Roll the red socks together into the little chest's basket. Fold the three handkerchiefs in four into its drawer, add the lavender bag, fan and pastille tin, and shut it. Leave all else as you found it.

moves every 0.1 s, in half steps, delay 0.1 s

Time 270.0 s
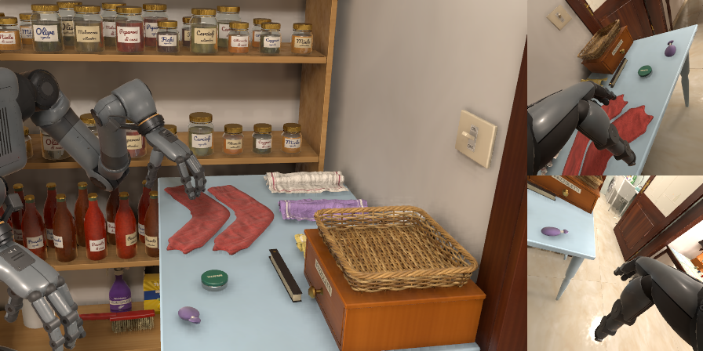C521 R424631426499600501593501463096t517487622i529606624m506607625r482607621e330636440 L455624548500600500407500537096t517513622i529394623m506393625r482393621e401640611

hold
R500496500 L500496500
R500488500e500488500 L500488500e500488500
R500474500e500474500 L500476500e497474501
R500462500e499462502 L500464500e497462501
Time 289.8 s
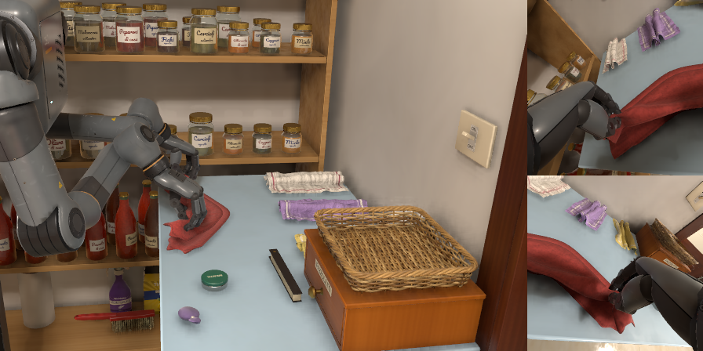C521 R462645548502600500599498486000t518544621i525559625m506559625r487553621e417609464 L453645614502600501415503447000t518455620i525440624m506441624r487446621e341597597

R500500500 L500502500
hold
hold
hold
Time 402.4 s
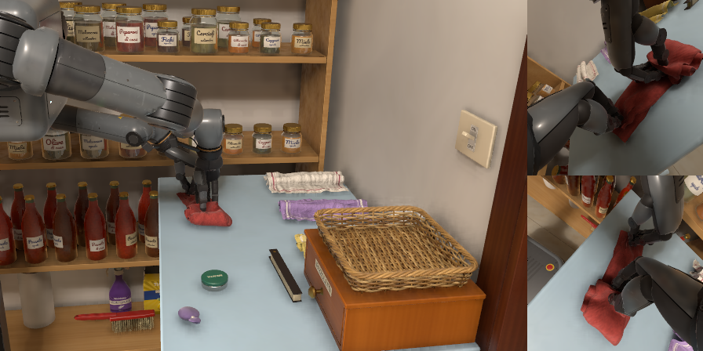C521 R468650579508586450486550585000t518542621i525559624m506559624r487555621e462562500 L457652612504600500400504491000t516456623i524450625m506453625r487453621e343591610

hold
R502502501r500499500
Rm500490496
hold
hold
Ri498481492
hold
Rt503524489
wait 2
R501500498496500498500t503524488m500490496r500499500
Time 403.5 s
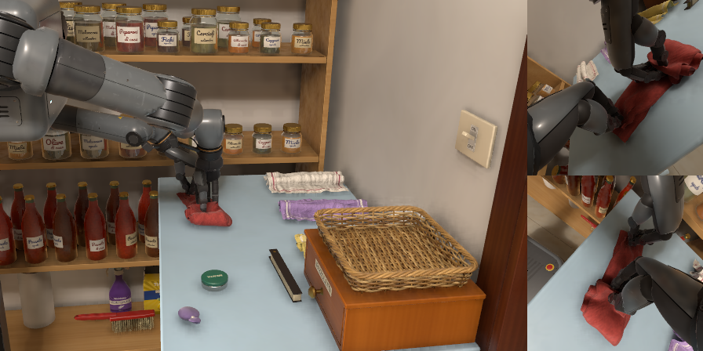C521 R468650579508586450486550585000t518543621i525560625m506559625r487554621e462562500 L457652612504600500400504491000t516456623i524450625m506453625r487453621e343591610

R502498496490500498500
R501498494487500499500
R501498494486500498500i498480492m500489495
R502498490486500498500
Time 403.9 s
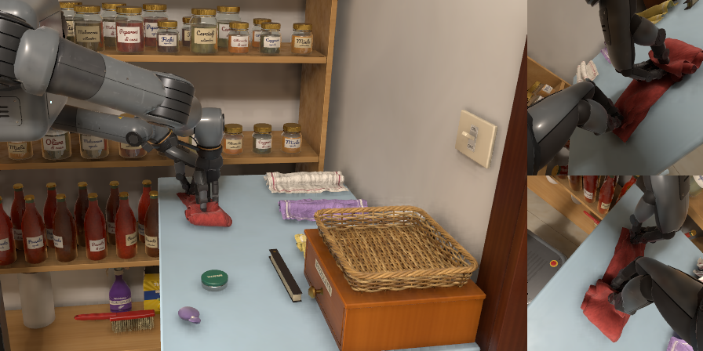C521 R468650578509583445487556582000t518543621i525560625m506559625r487553621e460562502 L457652612504600500400504491000t516456623i524450625m506453625r487453621e343591610

R502496490488500497500
R503498488492500499500r500499499
R502500486494500499500
R501502483494500499500
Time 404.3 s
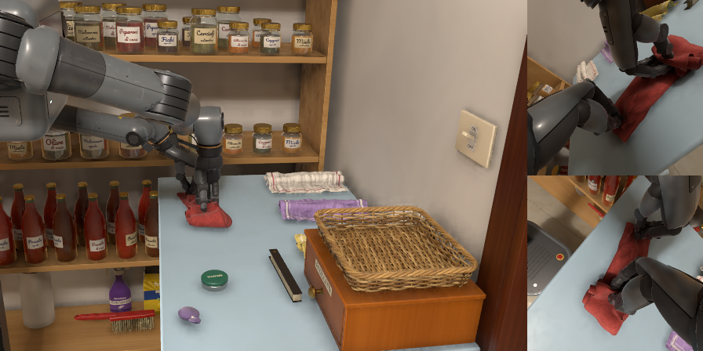C521 R469649575510578438488563577000t518543622i525559625m506559625r487552621e459561505 L457652612504600500400504491000t516456623i524450625m506453625r487453621e343591610

R502502481494500499500
R503500477
R503500477496500500500
R503502479t503525488e510492491
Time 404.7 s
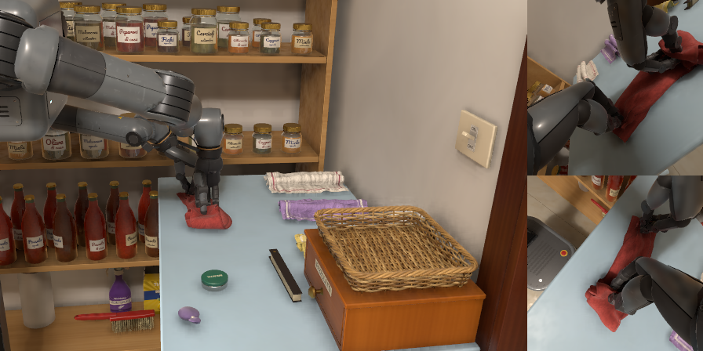C521 R469649570511576436488565575000t518542622i525559625m506559625r487552621e461561503 L457652612504600500400504491000t516456623i524450625m506453625r487453621e343591610

R504502482496500498500
R503500484
R503500488t503525487
R501500492m500489495r500499500
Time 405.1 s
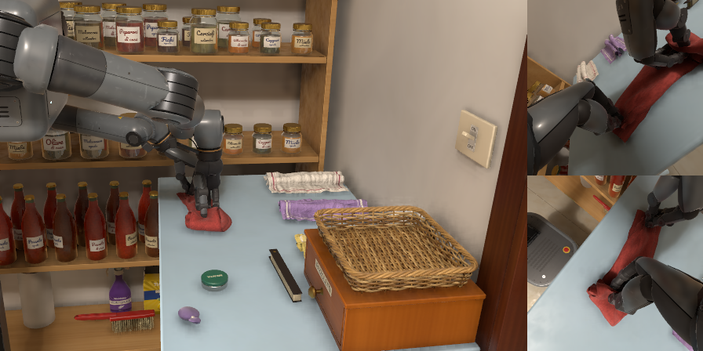C521 R470649567511574434488567573000t518543622i525559625m506559625r487552621e463559500 L457652612504600500400504491000t516456623i524450625m506453625r487453621e343592610

hold
hold
hold
R499500502508500501500t503523489i498481493m500490496r500501500
R501500503518500504500t501511496i499489496m500495498r500504500
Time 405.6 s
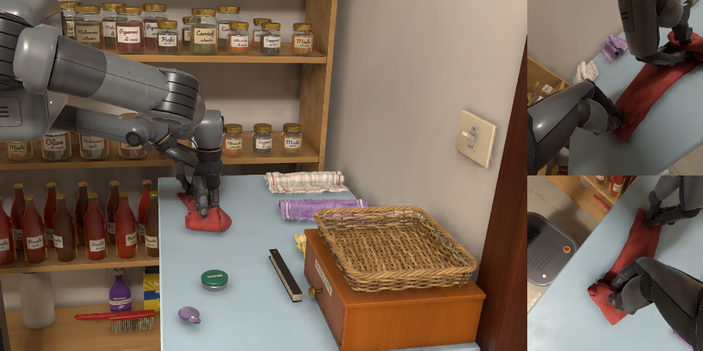C521 R470649566511574434488567573000t518543622i525559625m506558625r487551621e463559499 L457652612504600500400504491000t516456623i524450625m506453625r487453621e343592610

R501498503526500505500t500496501i500498499m500500499r499508500
R500498504531500505500t499492502i500500499m500501500
R499498506531500505500t499487501i500505499m500505499r499509500
R499498506530500507500t500491501i500503500m500503500r500503500
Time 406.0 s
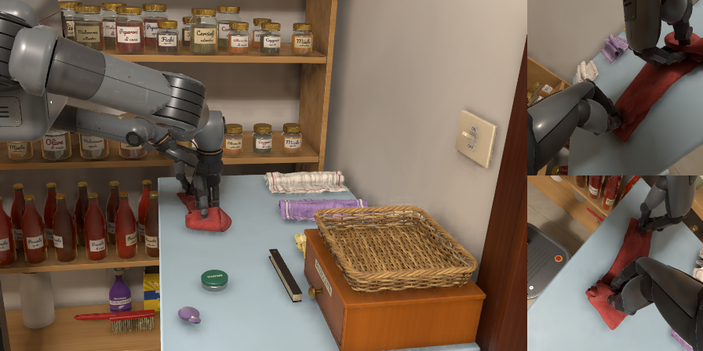C521 R469649567509585448487552584004t517538623i525559625m506559625r486558621e467560490 L457652612504600500400504491000t516456623i524450625m506453625r487453621e343592610

R499498506526500505500t500488500i501507500m500506500r499507500
R500500504523500503500t500497500i500503500m500502500r500503500
R499502506518500504500t500495500i501506500m500506500r499507500
R499502506518500504500t501500500i500503500m500503500r500503500
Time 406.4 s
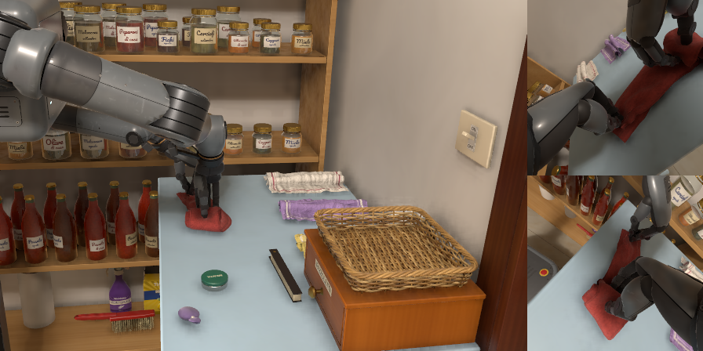C521 R469649569506594466485534593022t517526624i525565624m506564624r486565621e469562480 L457652612504600500400504491000t516456623i524450625m506453625r487453621e343591610

R499500506516500503500t500495500i501506500m500507500r499506500
R499502506516500503500t500498500i500502500m500503500r500502500
R499502508518498504500t500494500i501506500m500506500r499506500
R499504508519500502500t500498500i500502500m500502500r500502500e498508479
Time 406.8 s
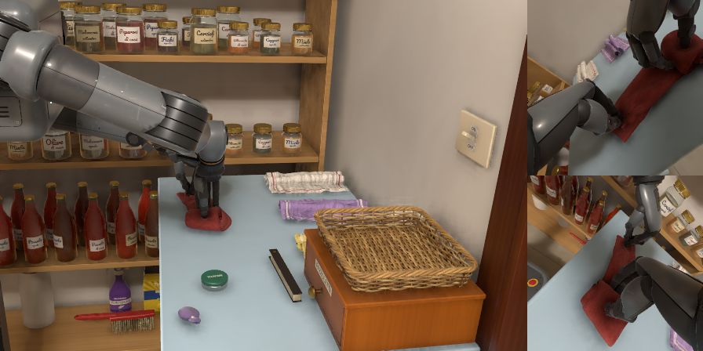C521 R469649571504598479485522596030t517523624i526570624m506570624r485570621e469565475 L457652612504600500400504491000t516456623i524450625m506453625r487453621e343591610

R500504509519500502500t500494500i501507500m500506500r499507500e497510481
R500504511518500504500t500498500i500502500m500502500r500502500
R499502508514500504500t500492500i501507500m500507500r499507500
R499502506508500501500t500493500
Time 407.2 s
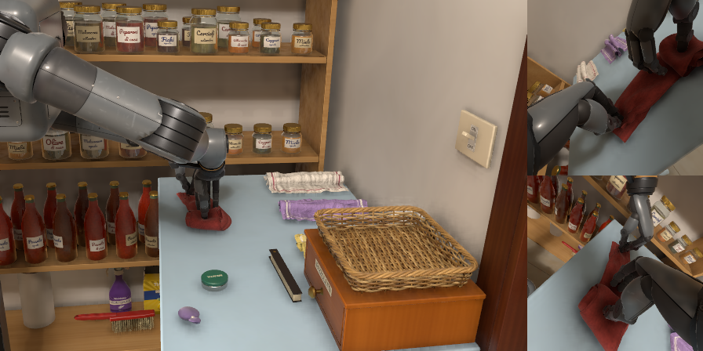C521 R468650574502600492484508598040t517518624i526575624m506575624r485576621e468567471 L457652612504600500400504491000t516456623i524450625m506453625r487453621e343591610

R498502504504500500500t500493500
hold
R500500500
R502498501
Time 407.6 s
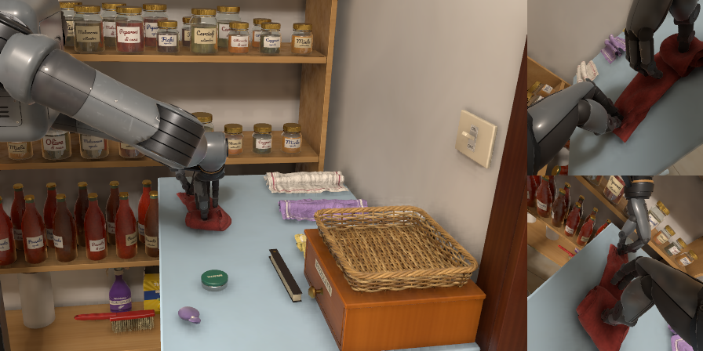C521 R468650575501600496484504599052t516512624i527580624m506580625r484580621e467569470 L457652612504600500400504491000t516456623i524450625m506453625r487453621e343591610

R502494501
R500490500t501500499
R500488500t501501499
R500486500t500502500
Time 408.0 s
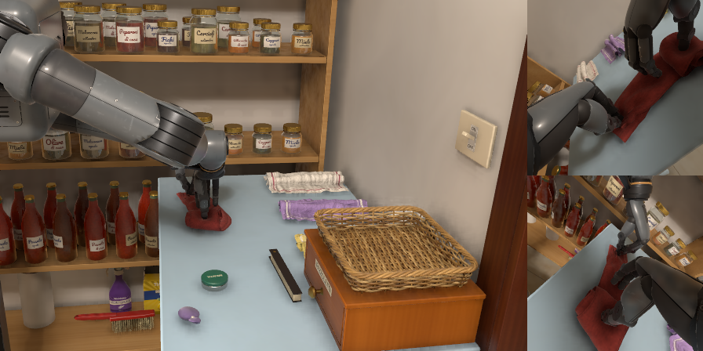C521 R468648575501600496484504599053t517511624i527580624m506580625r484580621e468568469 L457652612504600500400504491000t516456623i524450625m506453625r487453621e343591610

R500486500
R502488501
R502490501t500501500
R502490501
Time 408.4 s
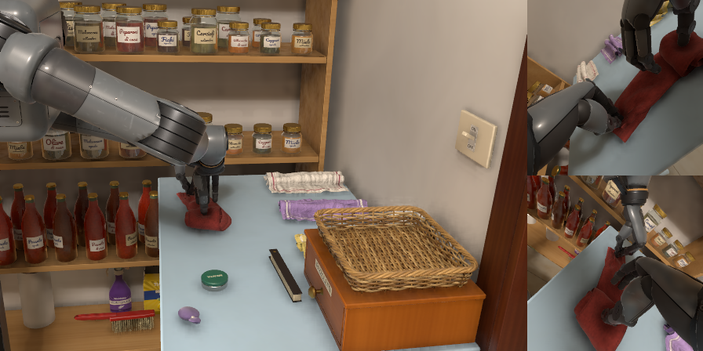C521 R468646575501600496484504599051t517513623i527580624m506580625r484580621e468567469 L457652612504600500400504491000t516456623i524450625m506453625r487453621e343591610

hold
hold
hold
R499490502
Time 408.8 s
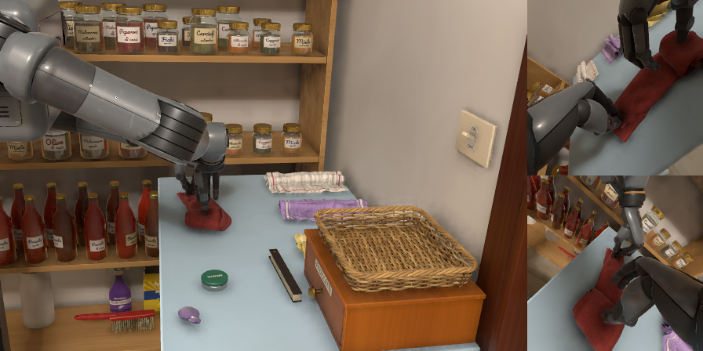C521 R468644575501600496484504599050t517513623i527580624m506580625r484580621e469566468 L457652612504600500400504491000t516456623i524450625m506453625r487453621e343591610

R499480502t500501500r500499500
R500472500i500499500m500499500
R500468500500502500500i500500501m500499500
R500470500t500504500i500498500
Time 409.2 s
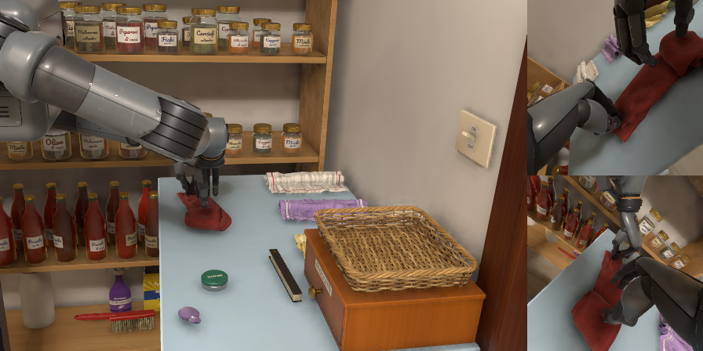C521 R468641575501600496484504599050t517514623i527580624m506580625r484580621e469565468 L457652612504600500400504491000t516456623i524450625m506453625r487453621e343591610

R500476500500502500500t500502500m500498500r500499500
R501484494502504501500t500504500i500497500
R504490486504504502500t500501500m500498500r500498500
R504494476508506501500t500504500i500498500
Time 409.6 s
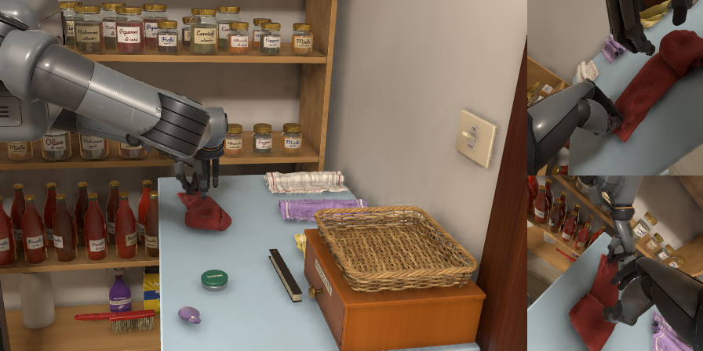C521 R468635574501600497486503599045t517516623i526578625m506578625r485579621e470563466 L457652612504600500400504491000t516456623i524450625m506453625r487453621e343591610

R506494468510508502500t500501500m500498500r500498500
R507496459510510502500t500503500i500497500m500499500r500498500
R509498460511510500500t499500500i500499500m500498500
R507500464511508500500t500504500i500498500m500499500r500498500
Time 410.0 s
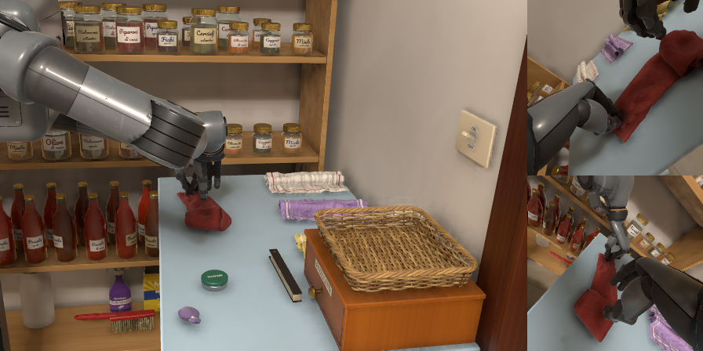C521 R469634568500600504492496600041t517519623i526576625m506576624r485577621e469564456 L457652612504600500400504491000t516456623i524450625m506453625r487453621e343591610

R505500469511508500500t500499500m500498500
R504502476508508501500t500499500m500499500
R503506479506508501500t500499500m500501500r500499500e486508472
R503510484506506501500m500499500
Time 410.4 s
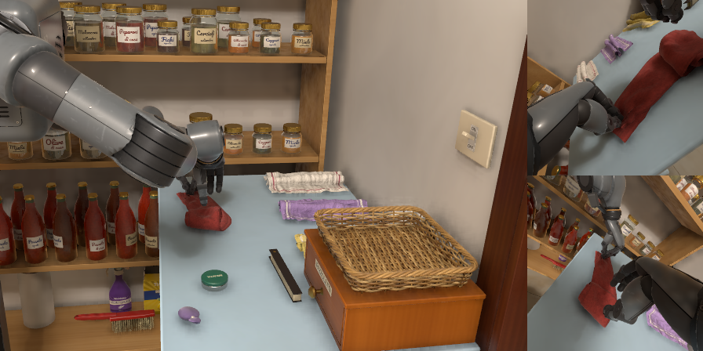C521 R471634561500599511499489599038t517520623i526574625m506575624r485575621e465567445 L457652612504600500400504491000t516456623i524450625m506453625r487453621e343591610

R503514484506506501500m500500501r500499500
R503512488506506501500t500504500i500498500m500498500
R501510492504504500500t500501500i500499500m500499500
R502508496
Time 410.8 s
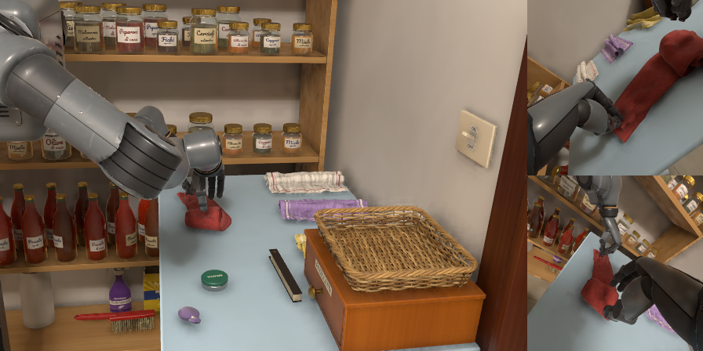C521 R471636558500599516504484599038t517520623i526574625m506574625r485574621e461570440 L457652612504600500400504491000t516456623i524450625m506453625r487453621e343591610

Rt500498500i500501500
Rt500499500
hold
R500500500500502500500
R499506502501504498500
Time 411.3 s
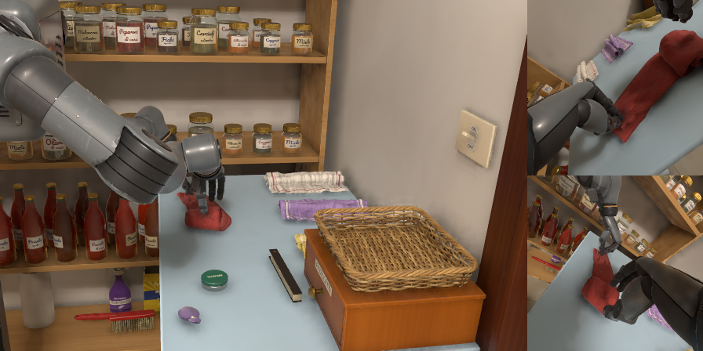C521 R471637558501599517504483598037t517520623i526574625m506574625r485574621e461571440 L457652612504600500400504491000t516456623i524450625m506453625r487453621e343591610

R498514505503506499500
R496520509504508500500
R494524508504508500500
R494526508502508501500
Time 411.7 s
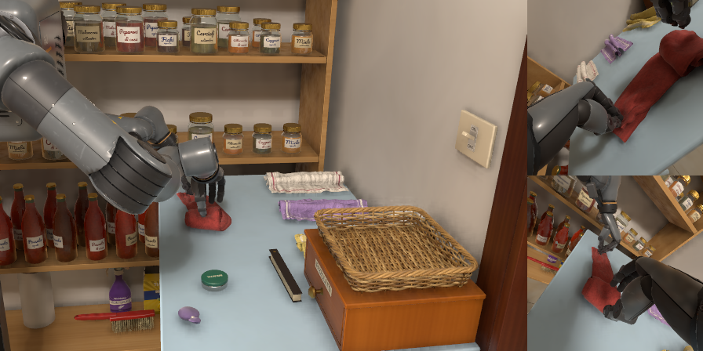C521 R471639559502598519509481598037t517520623i526574625m506574625r485574621e457576440 L457652612504600500400504491000t516456623i524450625m506453625r487453621e343591610

R497526507502508501500
R498524505
R499524502501504498500
R500524504
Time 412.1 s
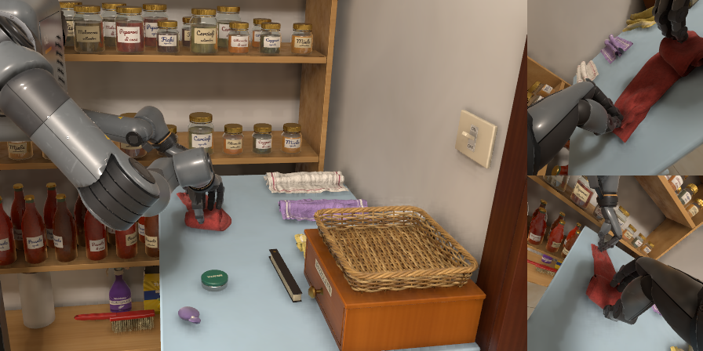C521 R470644560503598520514480597037t517520623i526574625m506574625r485574621e453582441 L457652612504600500400504491000t516456623i524450625m506453625r487453621e343591610

R500524504500502500500
R501522503500502500500
R500520500500502500500
R500516500500502500500
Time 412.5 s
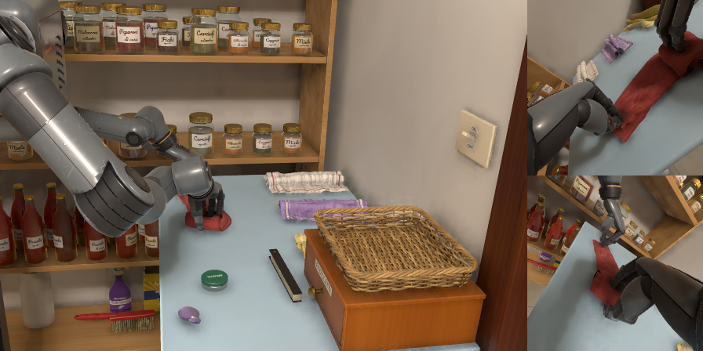C521 R470649561504598520515479597037t517520623i526574625m506574625r485574621e450586442 L457652612504600500400504491000t516456623i524450625m506453625r487453621e343591610

R502512501
Ri500499500
hold
hold
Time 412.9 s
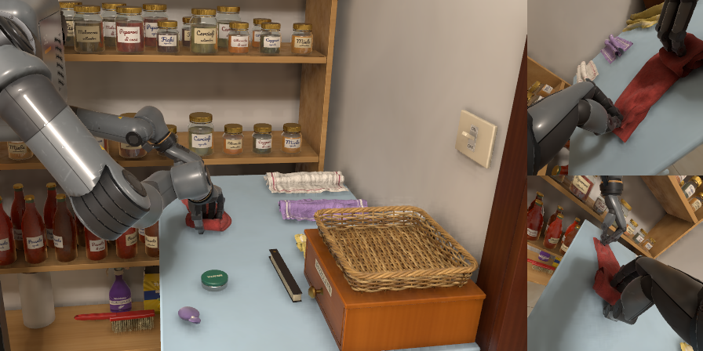C521 R470651561504598521516479596037t517520623i526573625m506574625r485574621e449587443 L457652612504600500400504491000t516456623i524450625m506453625r487453621e343591610

hold
R502506501t500501500r500495500
R503506503497500501500t500507499i500496499m500498499r501494500
R502506505t501517496i499491498m500495498
R502504505497500501500t501520496i499489498m500494499r500497500
R501504503t502524493i499486497m500493499r500497500
R501504503t502521492i499485496m500492498r500496500
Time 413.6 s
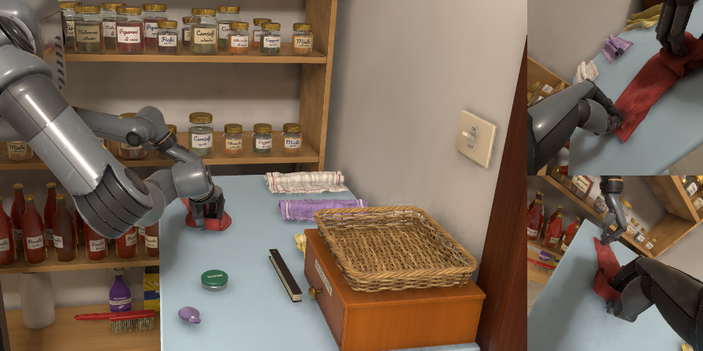C521 R470651562503598519516480597019t517533621i525568623m506569623r485569621e450587444 L457652612504600500400504491000t516456623i524450625m506453625r487453621e343591610

R501504503496500500500t502517493i499486496m500492498r500495500
Ri499486496m500492498r500495500
R500506500t503515494i499486496m500492499
R500506500t503516493i499485495m500492498r500496500
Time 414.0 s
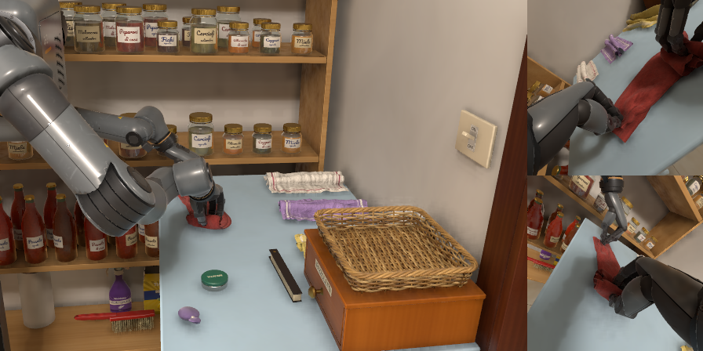C521 R470651563503598518516482597007t517541619i525563623m506565623r486564621e451587445 L457652612504600500400504491000t516456623i524450625m506453625r487453621e343591610

R500506500t503517493i499484495m500491498r500496500
R502506501t503518492
Rm500491498r500497499
R500506500497502501500t503520491i499484494m500491497r500496499
Ri499483494m500491497
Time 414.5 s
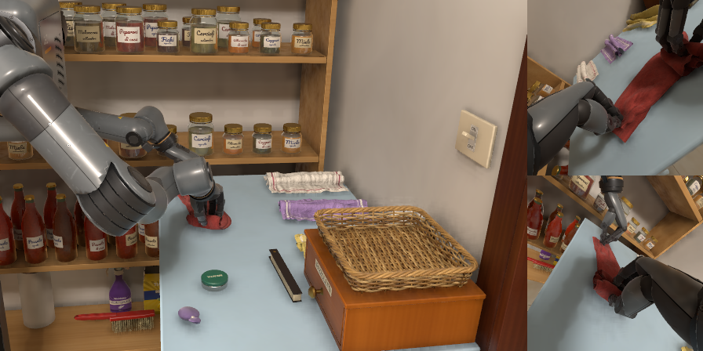C521 R471651563504598518516482597006t517541620i525562624m506563624r486561622e451587446 L457652612504600500400504491000t516456623i524450625m506453625r487453621e343591610

R501508498497500501500m500491497
Rm500490497
Rt503521491r500497500
Ri499483494
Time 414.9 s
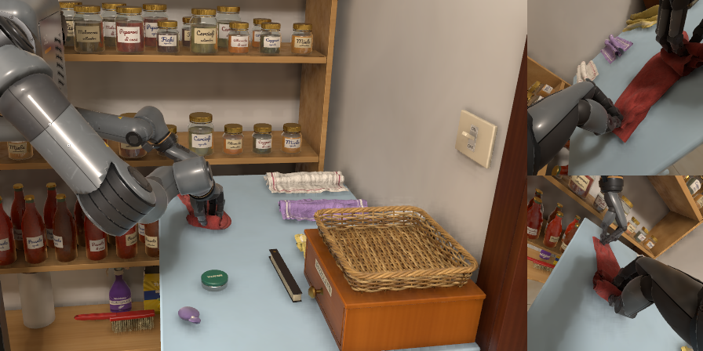C521 R471651563504598518516482597005t517540620i525562624m506563625r486560622e451587446 L457652612504600500400504491000t516456623i524450625m506453625r487453621e343591610

Rm500490496
Rt503522490i499482493r500497499
hold
Rr500497499
hold
R501506498497500501500
R500502500493500501500
R499496502490498502500
R500488504488496503500r500497499
R500482509484496502500m500490496
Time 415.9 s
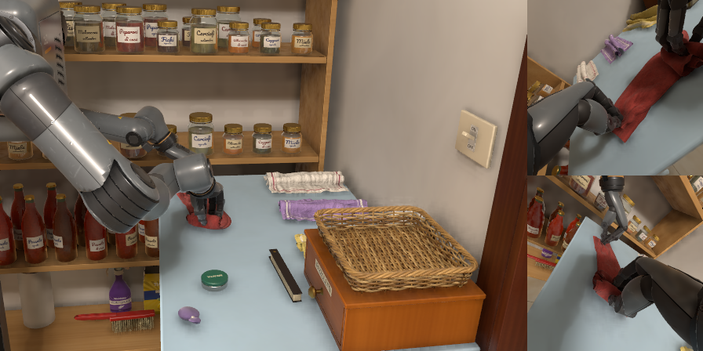C521 R470651563503599515516485597005t517540621i525562624m506562624r486559622e453585447 L457652612504600500400504491000t516456623i524450625m506453625r487453621e343591610

R500478511481494503500
R500478511481494503500m500490496
R501480512481494503500
R498482514481494503500
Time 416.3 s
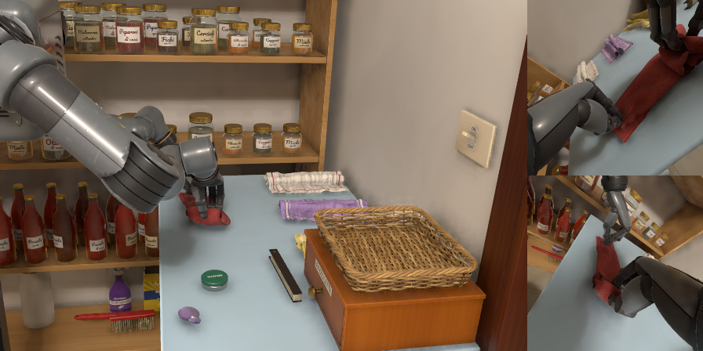C521 R470646564501600502512498599005t517540621i525562624m506562624r486558622e460579452 L457652612504600500400504491000t516456623i524450625m506453625r487453621e343591610

R499482517482492501500
R498482519484490502500e526466544
R498484523484488502500t503523489i498482493
R498486525483486499500r500498499
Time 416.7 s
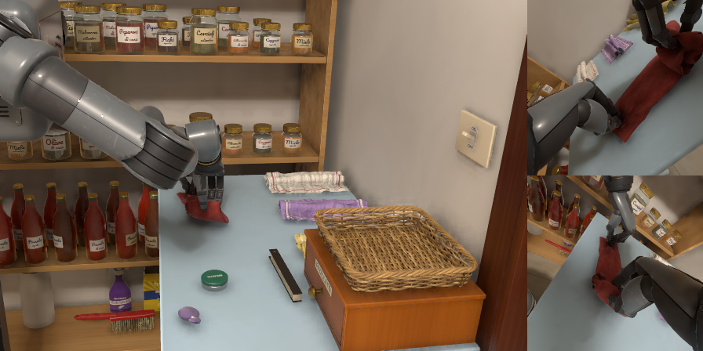C521 R470643567500599489506511599005t518540621i525562624m506561624r486558622e465572461 L457652612504600500400504491000t516456623i524450625m506453625r487453621e343591610

R497488527481488498500
R496488529480488500500
R496492529482488501500m500490496r500498500
R498494530483486499500
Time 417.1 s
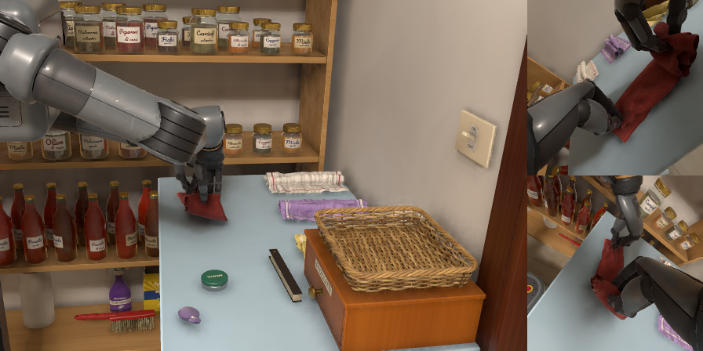C521 R469640572502597475496525597005t518540621i525561624m506561624r487557621e468567474 L457652612504600500400504491000t516456623i524450625m506453625r487453621e343592610

R496500529483486499500t503524489
R495504531486486498500
R494508532486486498500r500498499
R497510531485486495500i498482493
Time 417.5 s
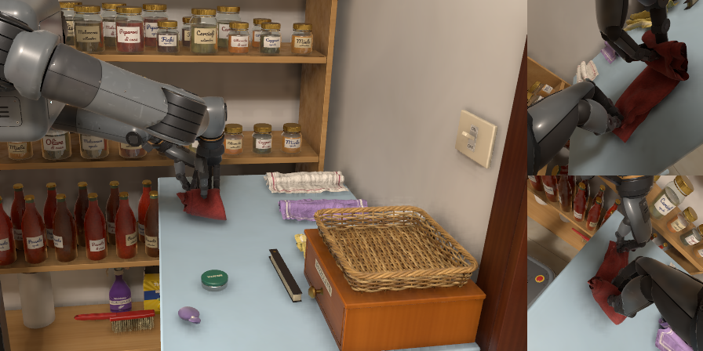C521 R468640578506593464487537592005t518539621i525561624m506561624r487557622e467564487 L457652612504600500400504491000t516456623i524450625m506453625r487453621e343592610

R496512529485486495500
R495512526486488496500
R496514518490490498500e478490549
R500512511492492499500t502525488e483486538
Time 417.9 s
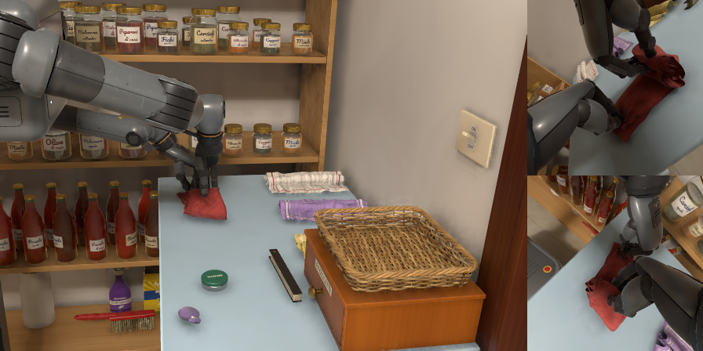C521 R468642584512588454479547586005t518539622i525561624m506560624r487556621e461563501 L457652612504600500400504491000t516456623i524450625m506453625r487453621e343592610

R501510507492494499500e484488530
R499510502495494498500e491492520
R500510500495496498500
R502510501496498498500
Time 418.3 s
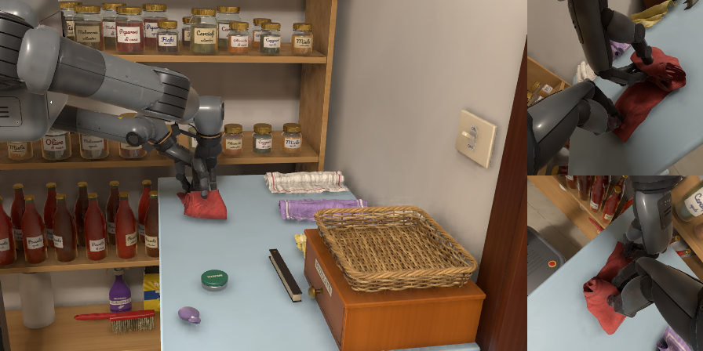C521 R467644585516585450475552581005t518539622i525561624m506560624r487556621e458560507 L457652612504600500400504491000t516456623i524450625m506453625r487453621e343592610

R499510502496498498500
R500508500
hold
Rr500498500
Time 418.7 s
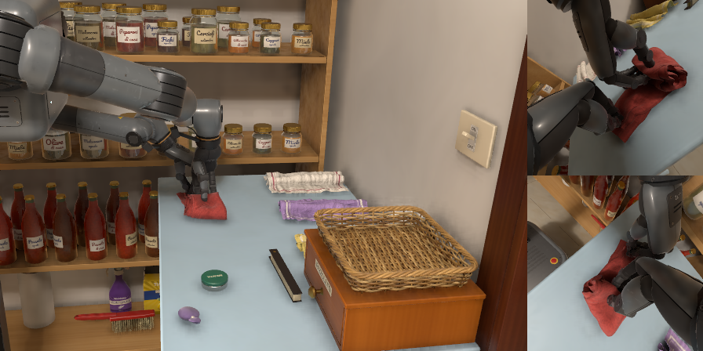C521 R467646585517584448474555580005t518539622i525561624m506560624r487556621e456561509 L457652612504600500400504491000t516456623i524450625m506453625r487453621e343591610

hold
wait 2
R499500502504498502500t502524489
R498500504509500504500t502522490i499484494m500491497
R498500504515500505500t501516494i499488496m500494498r500501499
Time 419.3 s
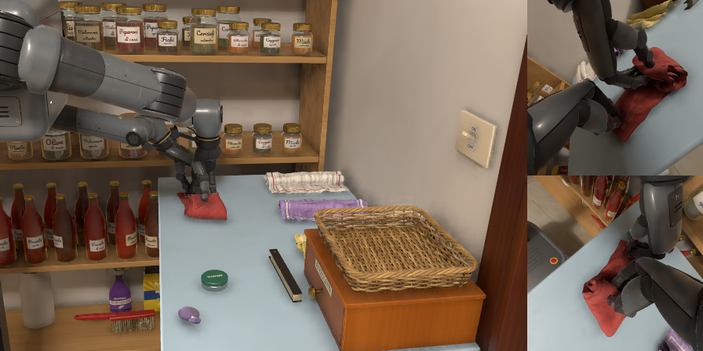C521 R467646585517584448474555580005t518539622i525561624m506560624r487556622e456561509 L457652612504600500400504491000t516456623i524450625m506453625r487453621e343591610

R500500504517500505500t499502499i500496499m500499499r500505499
R498500505518500508500t498492502i500503500m500504500r499508499
R498500505519500506500i500502500m500502500
R498500504517500505500t499488501i501506500m500506500r499507500
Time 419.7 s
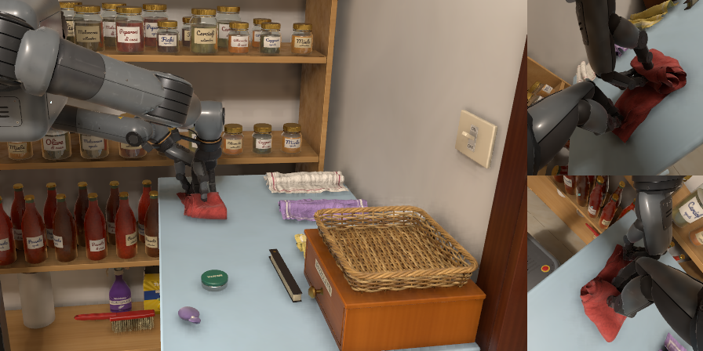C521 R467646587513591460472542586008t518536622i525561624m506561624r486560621e460562503 L457652612504600500400504491000t516456623i524450625m506453625r487453621e343591610

R500500504517500505500t499492501i500503500m500502500r500503500
R500502504516500507500t500490500i500505500m500505500r500505500
R498502505515498507500t500498500i500502500m500502500r500502500
R500502504515500505500t500498500i500505500m500505500r500505500
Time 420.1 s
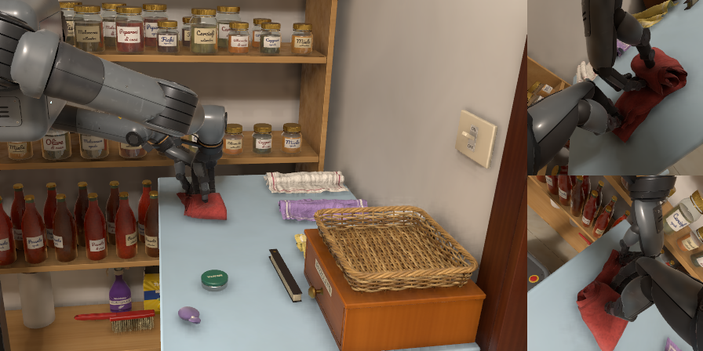C521 R466647588509596472470530591025t516525624i525566624m506566624r486566621e462564497 L457652612504600500400504491000t516456623i524450625m506453625r487453621e343591610

R498502505517500505500i500503500m500503500r500503500
R500502504517500505500t500497500i500505500m500505500r500505500
R499504506519500506500t500498500i500502500m500502500r500502500
R499504506521500507500t500495500i500504500m500504500r500504500
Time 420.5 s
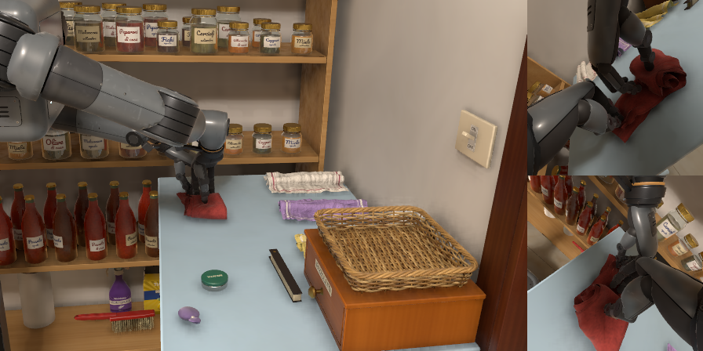C521 R466647590506599484469517594031t516523624i526571624m506571624r485571621e463567492 L457652612504600500400504491000t516456623i524450625m506453625r487453621e343591610

R497504507521500507500t500497500i500502500m500502500r500502500
R499504506517500505500t501494500i500504500m500505500r500505500e500510480
R500504504512500503500t501495499i500503500
hold
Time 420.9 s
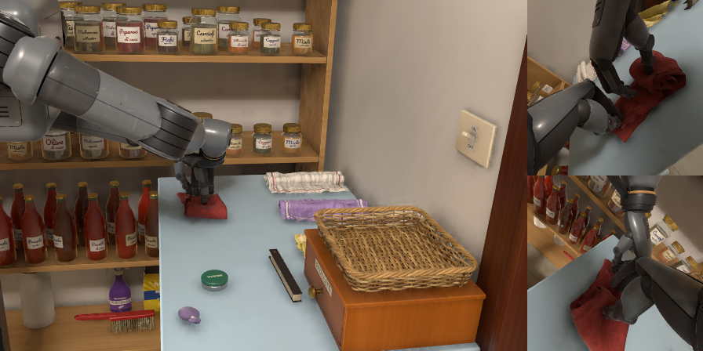C521 R465648592501600498469502595040t517518624i526574625m506574625r485575621e463571487 L457652612504600500400504491000t516456623i524450625m506453625r487453621e343591610

R500502500502500501500
R500500500
R500496500
R500492500t499501501
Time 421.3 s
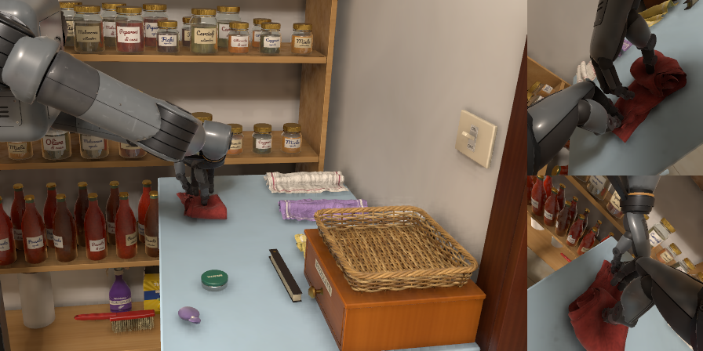C521 R465648592500600501469499595046t517514623i526576625m506577625r485577621e463571486 L457652612504600500400504491000t516456623i524450625m506453625r487453621e343591610

R500488500
R499484502
R499482502t500502500
R499480502
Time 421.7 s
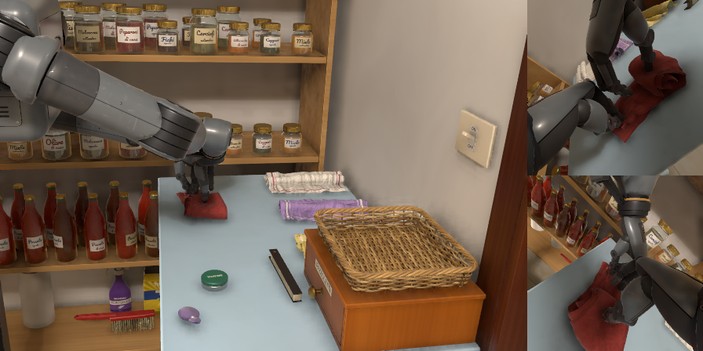C521 R465645592500600501469499595045t517515624i526576625m506577625r485577621e464570485 L457652612504600500400504491000t516456623i524450625m506453625r487453621e343591610

R499482502
R501484503
R499486502
Rm500502500
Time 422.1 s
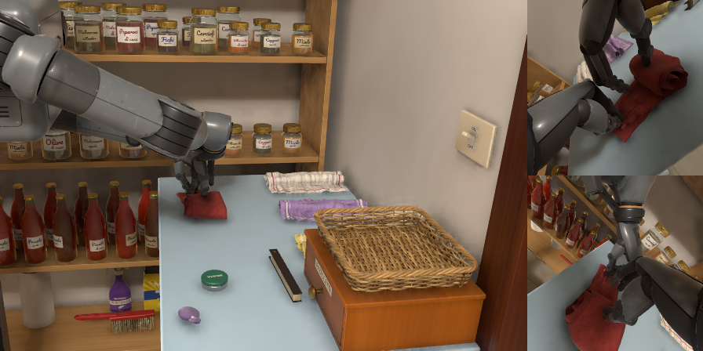C521 R465642592500600501469499595043t517516623i526576625m506576624r485577621e465569484 L457652612504600499401504491000t516456623i524450625m506453625r487453621e342591610

R498496504
Rm500503500
hold
hold
R499494502
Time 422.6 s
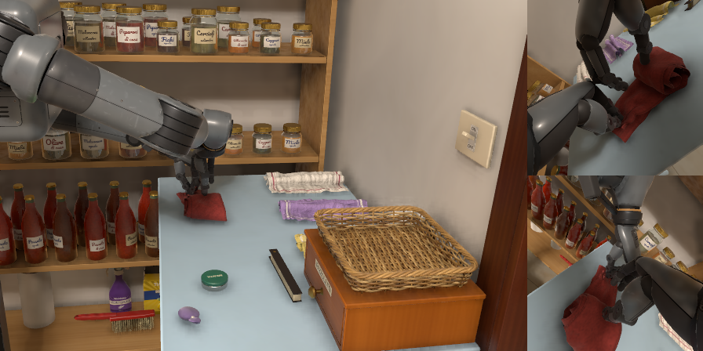C521 R465640592500600501469499595043t517516623i526576625m506576624r485577621e465568484 L457652612504600499401504491000t516456623i524450625m506453625r487453621e342591610

R499488502m500504500
R499482502
R499480502
R499480502m500500501
